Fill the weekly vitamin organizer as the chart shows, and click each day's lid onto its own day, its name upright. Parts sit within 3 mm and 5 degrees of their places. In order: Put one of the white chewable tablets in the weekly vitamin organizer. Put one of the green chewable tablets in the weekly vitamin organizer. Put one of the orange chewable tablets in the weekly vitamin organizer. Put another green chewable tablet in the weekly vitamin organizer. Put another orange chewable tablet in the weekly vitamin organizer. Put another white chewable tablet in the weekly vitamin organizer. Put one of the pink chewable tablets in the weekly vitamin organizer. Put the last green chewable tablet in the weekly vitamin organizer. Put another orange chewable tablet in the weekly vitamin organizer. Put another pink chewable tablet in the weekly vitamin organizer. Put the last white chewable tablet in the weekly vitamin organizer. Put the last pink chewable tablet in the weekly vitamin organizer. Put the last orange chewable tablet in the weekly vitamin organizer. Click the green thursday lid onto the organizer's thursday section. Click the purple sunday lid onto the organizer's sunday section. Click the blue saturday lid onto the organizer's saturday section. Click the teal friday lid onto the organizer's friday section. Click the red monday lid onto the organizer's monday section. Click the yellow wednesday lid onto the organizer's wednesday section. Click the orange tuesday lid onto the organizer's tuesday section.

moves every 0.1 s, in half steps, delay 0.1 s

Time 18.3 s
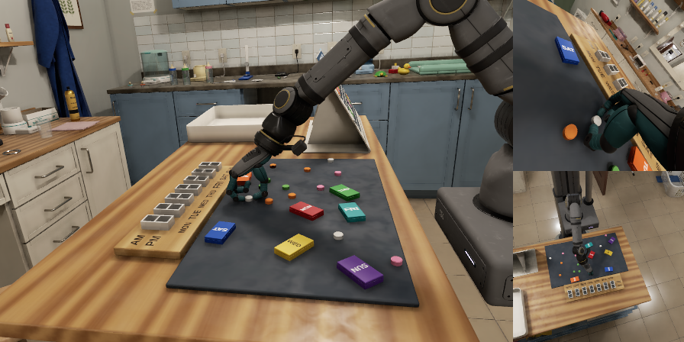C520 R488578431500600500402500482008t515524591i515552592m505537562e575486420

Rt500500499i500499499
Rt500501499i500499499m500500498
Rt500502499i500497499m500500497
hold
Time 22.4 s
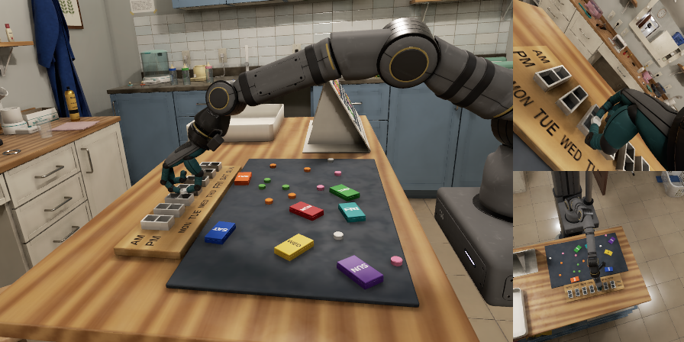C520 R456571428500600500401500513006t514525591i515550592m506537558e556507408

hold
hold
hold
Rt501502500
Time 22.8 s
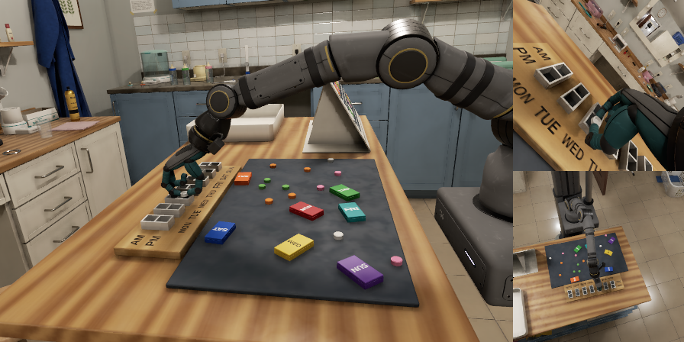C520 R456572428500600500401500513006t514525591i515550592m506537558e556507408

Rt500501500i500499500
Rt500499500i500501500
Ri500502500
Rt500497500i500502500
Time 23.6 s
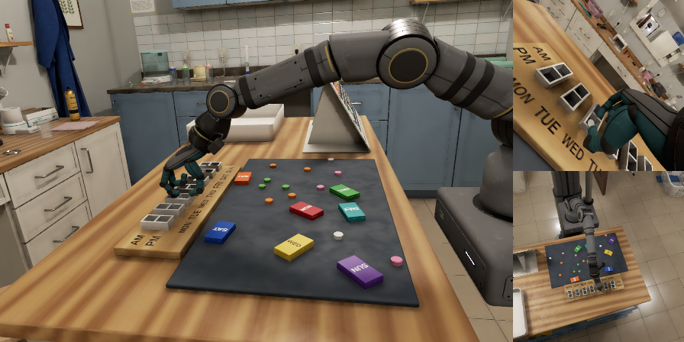C520 R456572428500600500401500513014t514520591i514555592m506537558e556507408

Rt500501499i500503499m500500503
Ri500499500
Rt500501500
Rm500500501
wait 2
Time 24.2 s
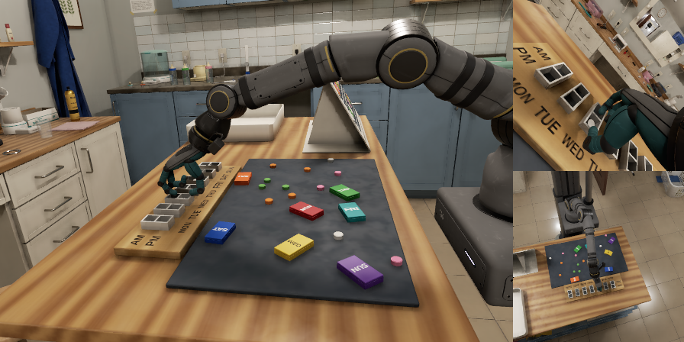C520 R456572428500600500401500513015t514520590i514559591m505537562e556507408

R511482505500498500500t500497500i500503500
R526468514500494500500
R566464535500482500500
R605472553500468500500
R639484566500456500500
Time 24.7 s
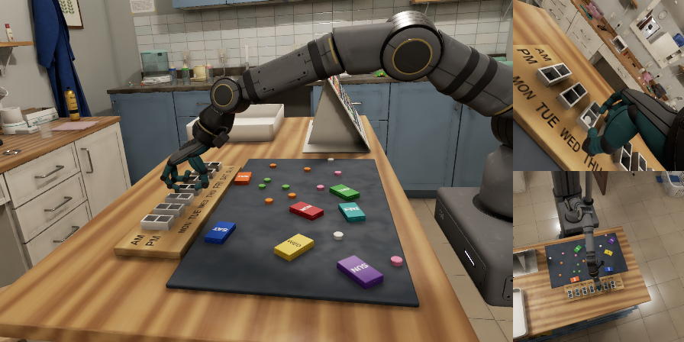C520 R459569430500600500401500510019t514518590i514561591m505537562e558503409

R656492572500450500500e599410572
R655504569500450500500
R641516563500454500500
R608530548500466500500
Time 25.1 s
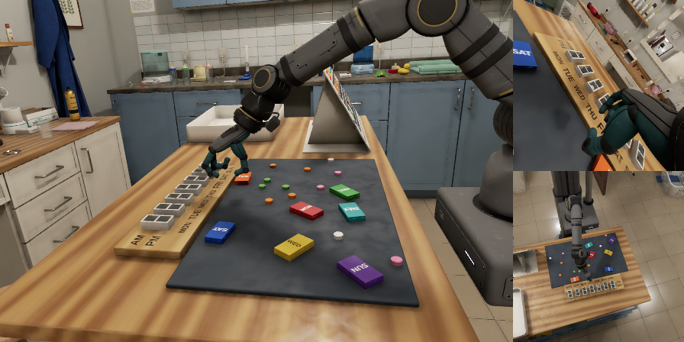C520 R480567440500600500401500487019t514518590i514562591m505537562e572488419

R572538531498478499500
R538532518
R518520508
hold
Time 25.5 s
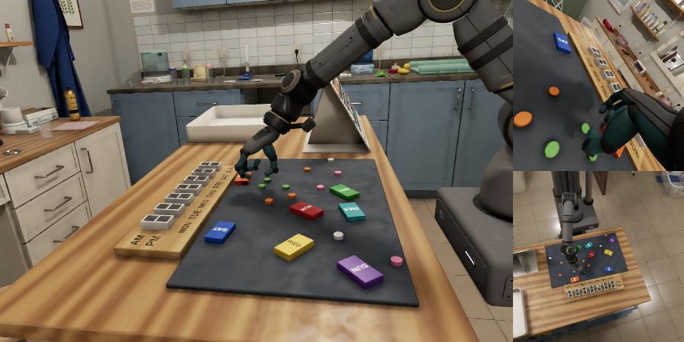C520 R494572446499600500404499472019t514518590i514562591m505537562e579485425

hold
hold
hold
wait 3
R500512500t500505500i500495500
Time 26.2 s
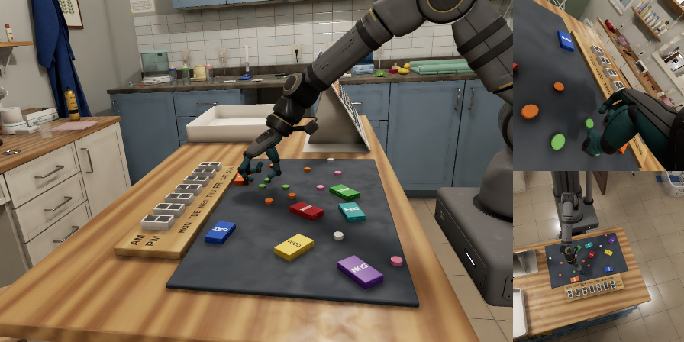C520 R495573446500600500404500472019t514518590i514562591m505537562e579485426

R502524501
R502530501i500495500
R502528501i500495500
Ri500495500
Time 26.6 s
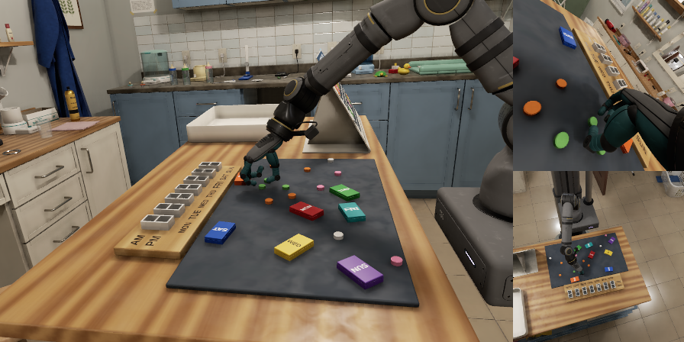C520 R495576447500600500404500472012t514522590i514557591m505537562e578486427

R500510500t500501500i500495500
Rt501502500i501495500
Rt501503500i501495500
Rt501504500i501495500
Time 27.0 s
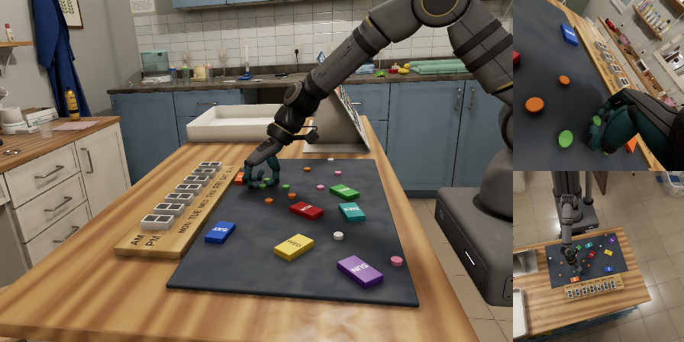C520 R495578446500600500404500472008t514524590i515551592m506537562e577487428

Rt500500499i500499500
Rt500501499i500499499m500500498
Rm500500497
Rt500503499i500497499
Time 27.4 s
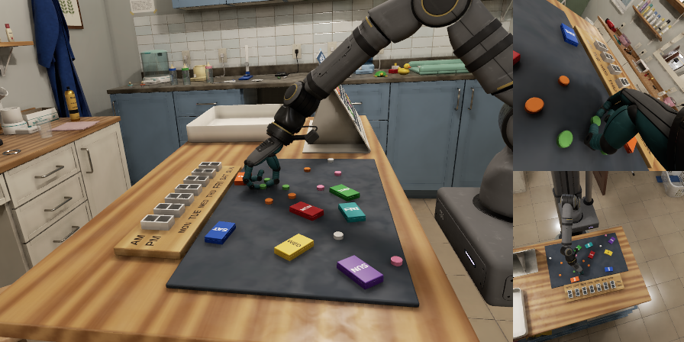C520 R495578446500600500404500472007t515524590i515550592m506537561e577487428

Rm500500497
hold
hold
R496474500
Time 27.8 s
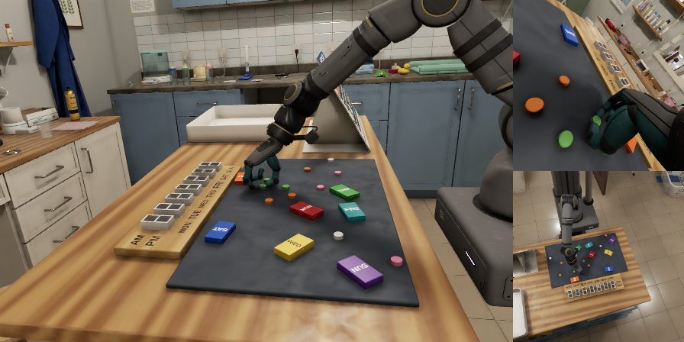C520 R495578446500600500404500472006t515525590i515550592m506537558e577487428

R485450500500504500500
R443434496500522500500
R397436490501542498500
R354456483501562498500
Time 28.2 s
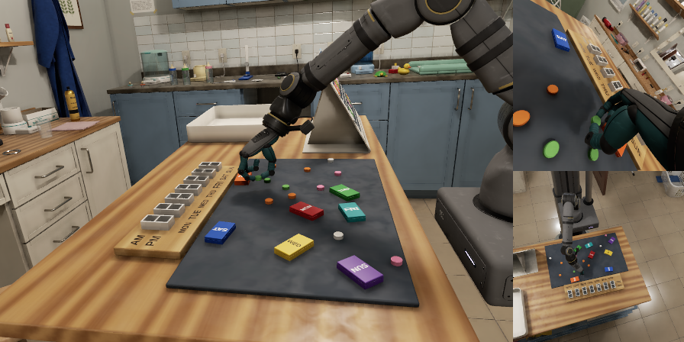C520 R491572446500600499403500477006t515525590i515550592m506537558e578486426

R328474480502572501500
R323488478501576503500
R333496476503570503500
R368508476503554503500
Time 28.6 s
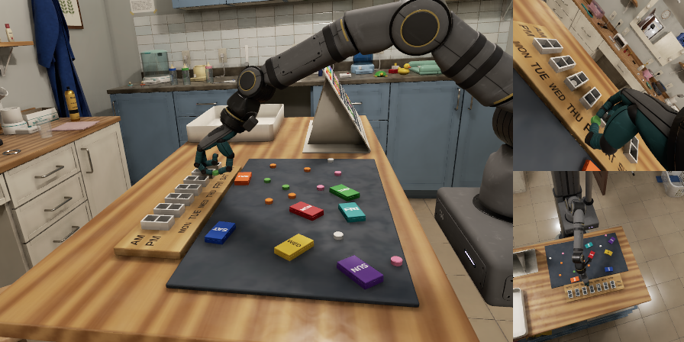C520 R467568444502600499401502513006t515525590i515550592m506537558e564496417

R406520479503536503500
R446520484503520503500
R473514492
hold
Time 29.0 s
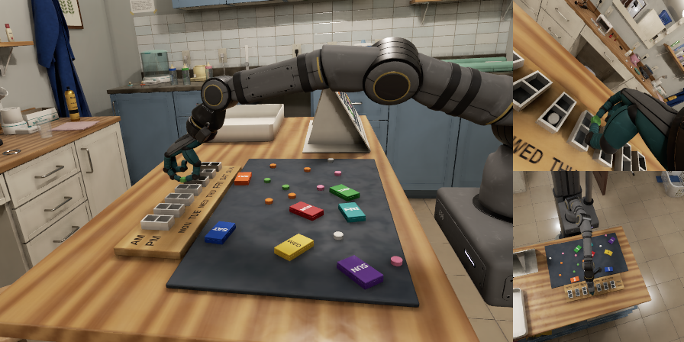C520 R452570441501600500405501532006t515525590i515550592m506537558e553514413

hold
hold
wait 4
R504504502
R504508500
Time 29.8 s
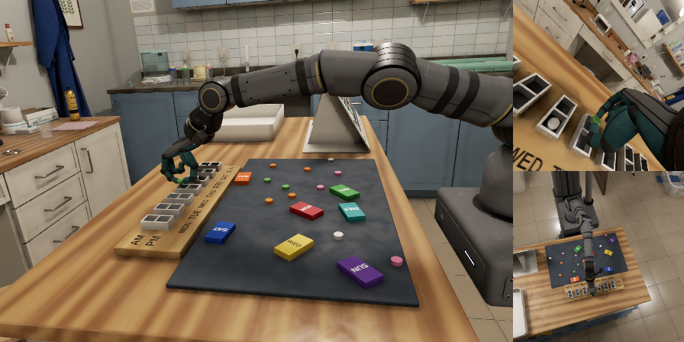C520 R452570441500600500406500533006t515525590i515550592m506537558e552516412

R504510500
R504510502
hold
hold
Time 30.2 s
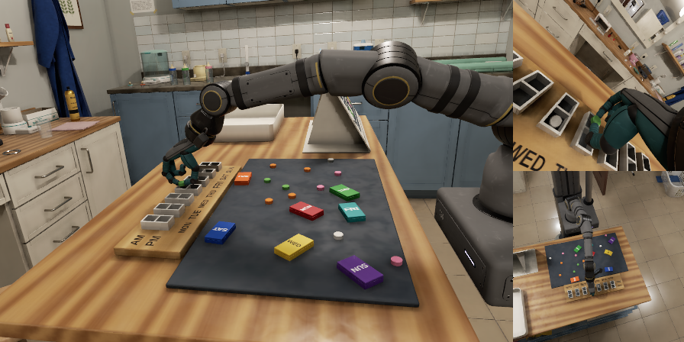C520 R452572441500600500406500533006t515525590i515550592m506537558e552516412

hold
Rt500501500
Ri500499500
Rt500499500i500501500
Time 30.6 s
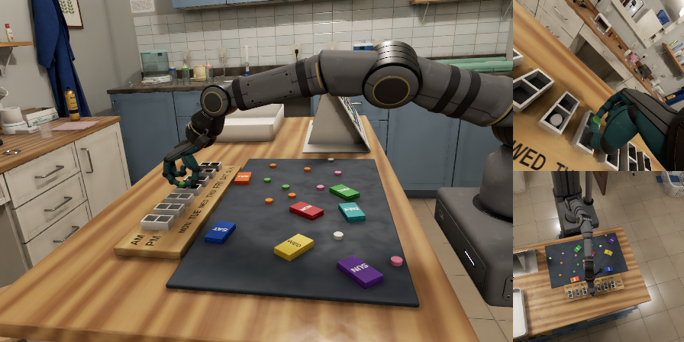C520 R452572441500600500406500533006t515525590i515550592m506537558e552516412

Rt500498500i500502500
Rt500498500i500502500
Rt500497500i500503500
Rt499495501i499508500m500500501
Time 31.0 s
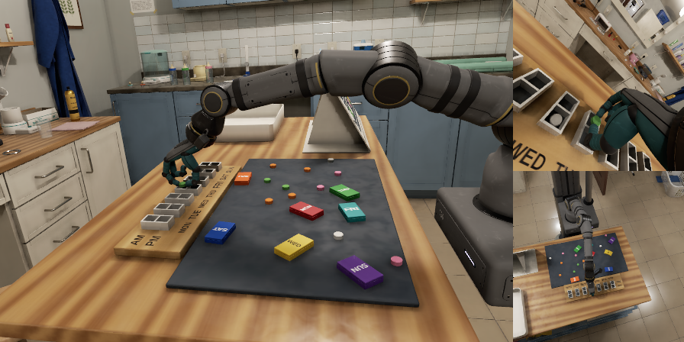C520 R452572441500600500406500533008t515523591i515551592m506537558e552515412

Rt499496500i498509500m500500503
Rt500499500i499508500
Ri499503500m500500503
Rt500501500i500499500
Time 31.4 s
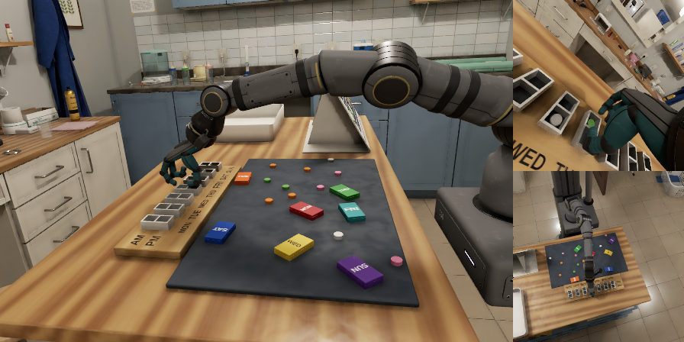C520 R452572441500600500406500533017t514519591i514560592m506537560e552516412

hold
Rm500500501
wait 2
R507482503t500497500i500503500
R521468512
R552464531
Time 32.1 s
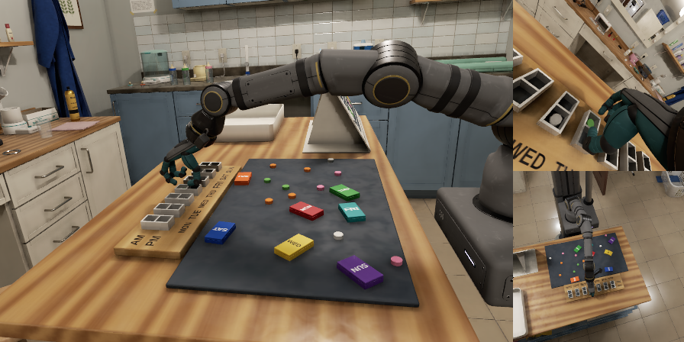C520 R453571442500600500406500533017t514519591i514560592m506537562e552515412

R587472549
R621484562e569388499
R643492568e582388509
R655498569e590396520
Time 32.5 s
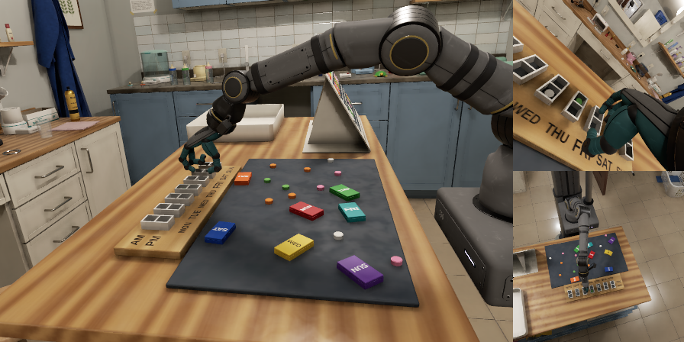C520 R465567449499600500406499533020t514517591i514562592m506537562e559502411

R660500569
R663500567
R663500562
R665500558
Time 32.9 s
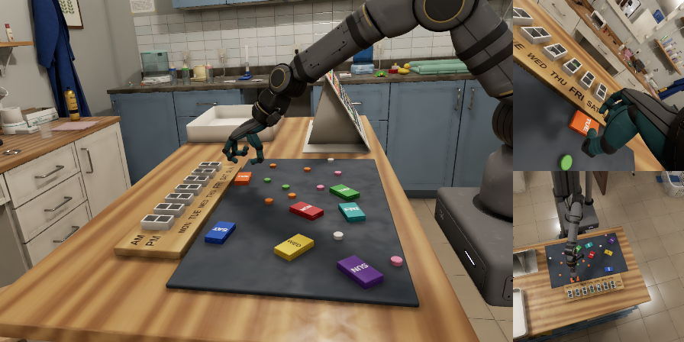C520 R489567459499600500406499533020t514517591i514562592m506537562e573487415

R663502553
R650510547
R630522538
R596534527
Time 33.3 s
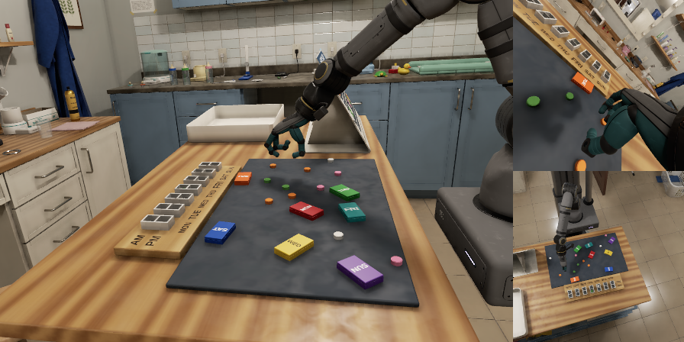C520 R513567467499600500406499533020t514517591i514562592m506537562e589478420

R562540518
R533532511
hold
hold
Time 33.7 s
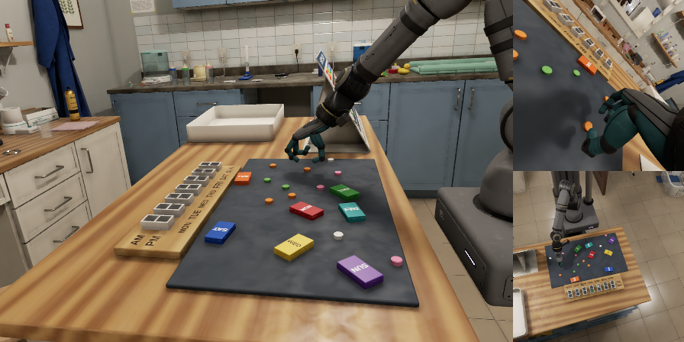C520 R523573470500600500406500533020t514517591i514562592m506537562e594477422

hold
hold
hold
hold
hold
R498500499
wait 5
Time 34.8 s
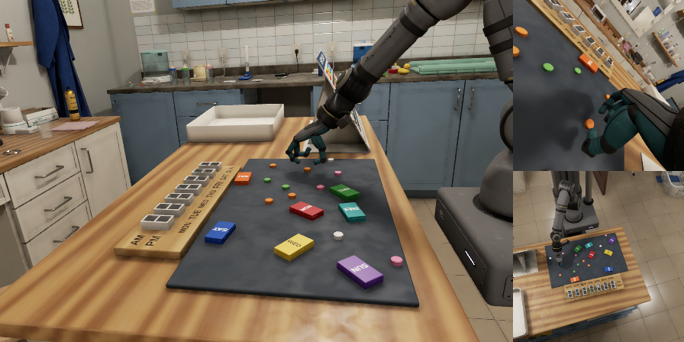C520 R524573470500600500406500533020t514517591i514562592m506537562e594477423

R500512500t500505500i500495500
R500522500
R502528501i500495500
R502526501t500503500i500495500
R500518500i500495500
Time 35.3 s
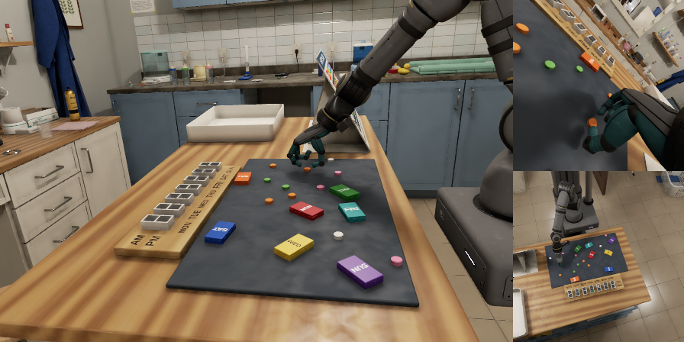C520 R524576470500600500406500533013t514521591i514557592m506537562e593478424

R500510500i501495500
Rt501502500i501495500
Rt501503500i501495500
Rt500504500i500495500
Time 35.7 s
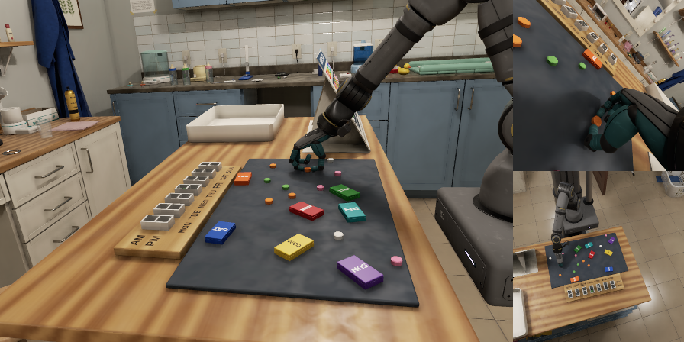C520 R524578470500600500406500533009t514523591i515552592m506537562e592478425

Rt500500499i500499499
Rt500501498i500498498m500500498
Rm500500497
Rt500503499i500497499
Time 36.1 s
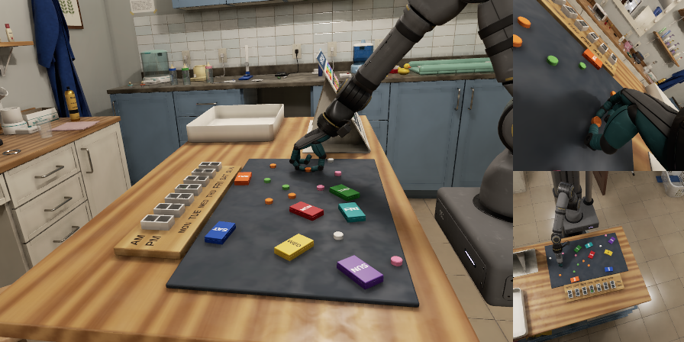C520 R524578470500600500406500533007t515524590i515550591m506537561e592478425

Rm500500497
hold
hold
R496476500
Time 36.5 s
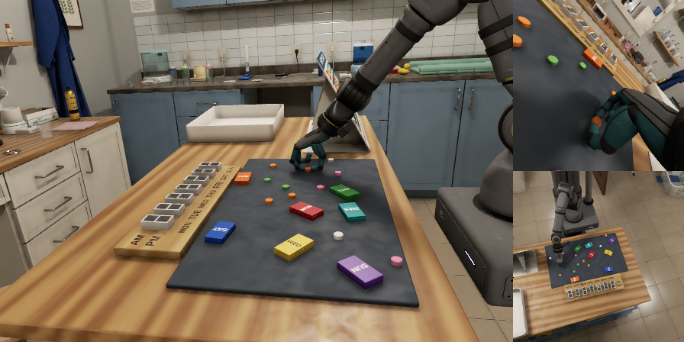C520 R524578470500600500406500533006t515525591i515549592m506537558e592478425

R486452498
R448436489
R404434478
R363454468
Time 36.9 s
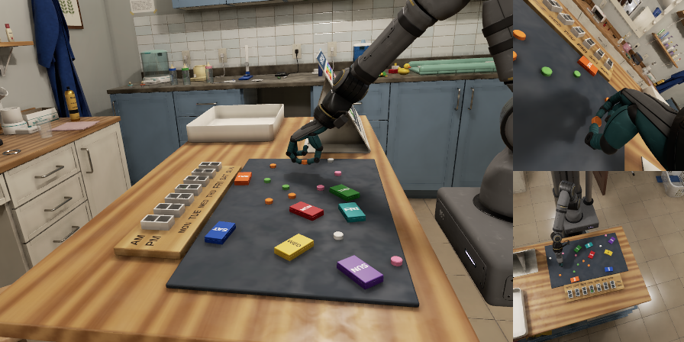C520 R520572469500600500406500533006t515525591i515550592m506537558e593477423

R336472459
R322488455e385558471
R315494452
R311498450
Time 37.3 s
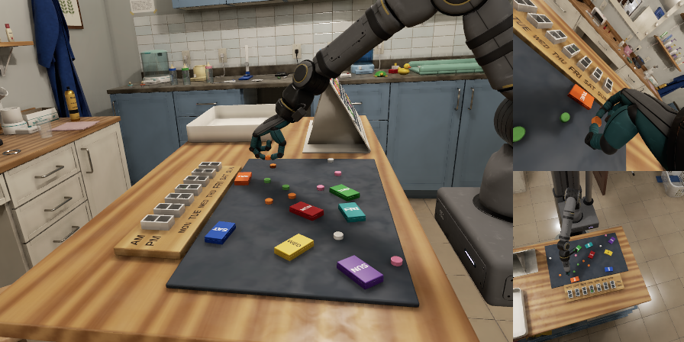C520 R496567464501600500406501533006t515525591i515550592m506537558e581482419

R313500451
R323502454
R343508458
R379516466
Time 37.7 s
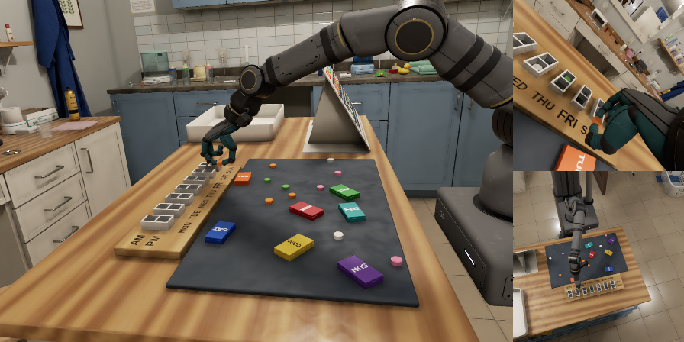C520 R468567457501600500406501533006t515525591i515550592m506537558e562497415

R416524477
R453522487
hold
hold
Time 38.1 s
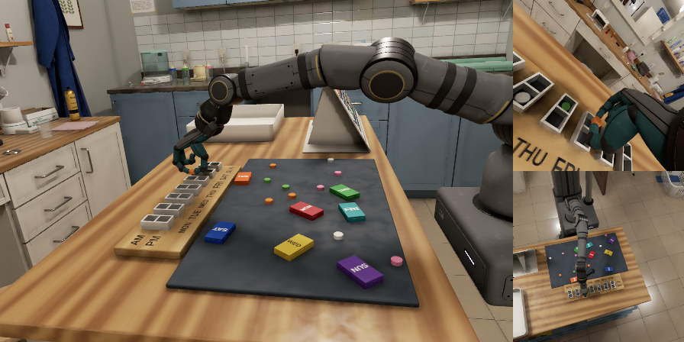C520 R455570453501600500406501533006t515525591i515550592m506537558e553514418

hold
hold
hold
R500500500
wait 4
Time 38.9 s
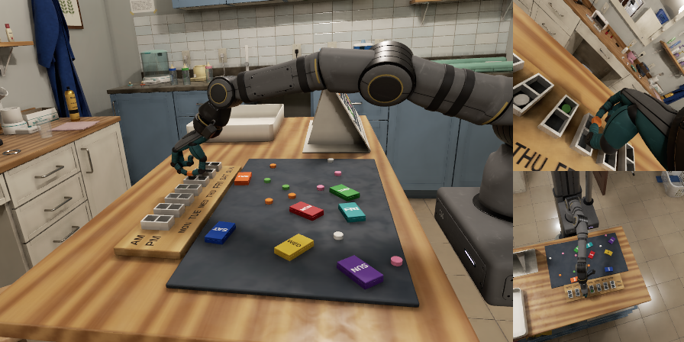C520 R454570453500600500406500533006t515525591i515550592m506537558e553516418

hold
hold
hold
R502498501
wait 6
R499504502
R499508502
R499512502
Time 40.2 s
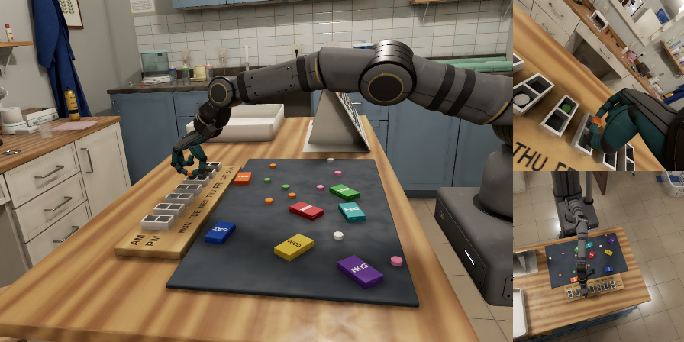C520 R455570453500600500406500533006t515525591i515550592m506537558e553515418

R499510502
hold
R502504501
hold
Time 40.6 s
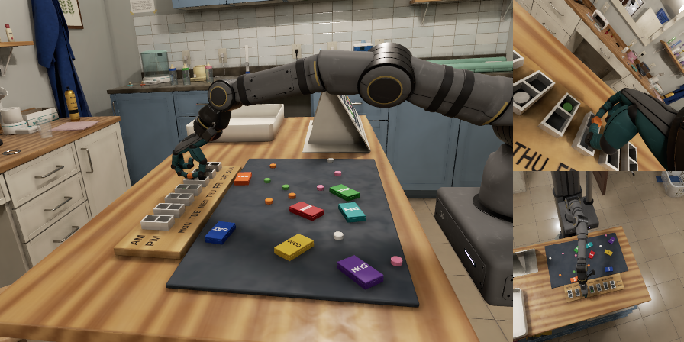C520 R454572453500600500406500533006t515525591i515550592m506537558e552516418

hold
hold
hold
Rt500501500i500498499
Rt500499500i500499500
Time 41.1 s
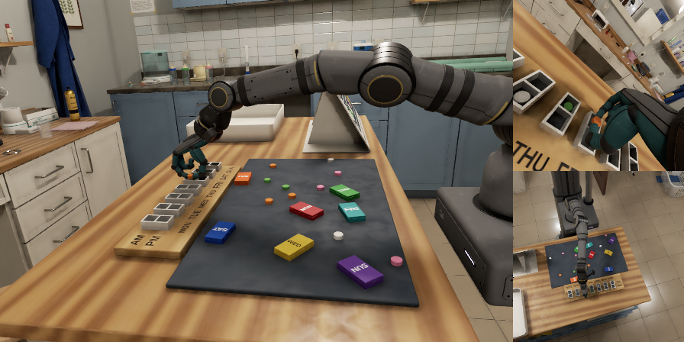C520 R454572453500600500406500533006t515525591i515550592m506537558e552516418

Ri500501500
Rt500498500i500502500
Rt500498500i500503500
Rt500497500i500504500
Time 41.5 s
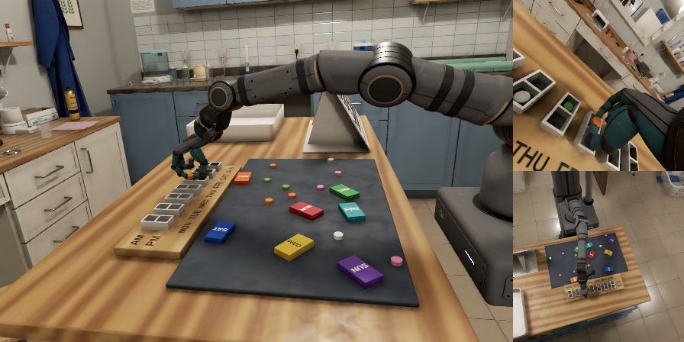C520 R455572453500600500406500533008t515523591i515551592m506537558e552516418

Rt500495500i499509500m500500502
Rt499498500i498509500m500500503
Ri498508500m500500504
Rt500501500i500501500
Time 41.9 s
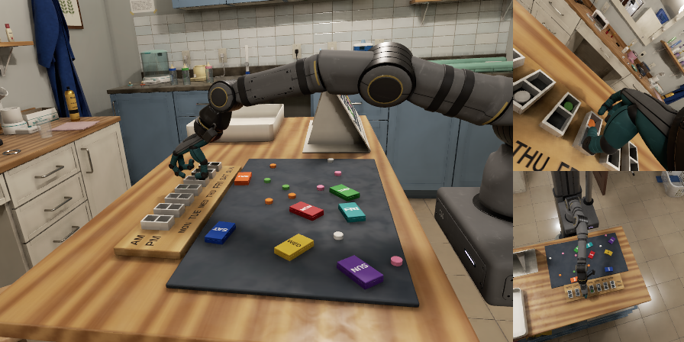C520 R455572453500600500406500533016t514519591i514559592m506537560e552516418

hold
Ri500497500
hold
Ri500499500
Rt500501499
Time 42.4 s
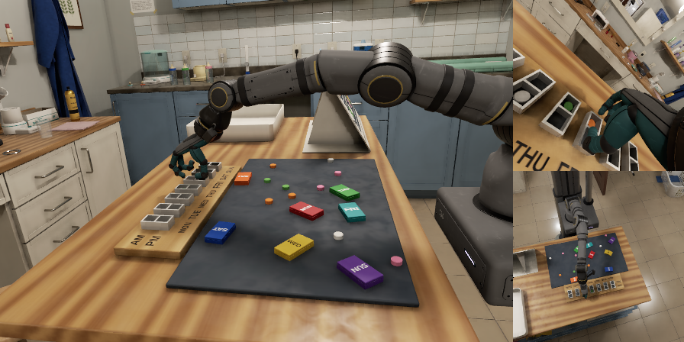C520 R455572453500600500406500533015t514520590i514558592m506537562e552516418

Rt500502499
hold
R504490502500502500500t500497500i500503500
R513474501500504500500
R536466503500514500500
R569468503500532500500
R603478506500548500500
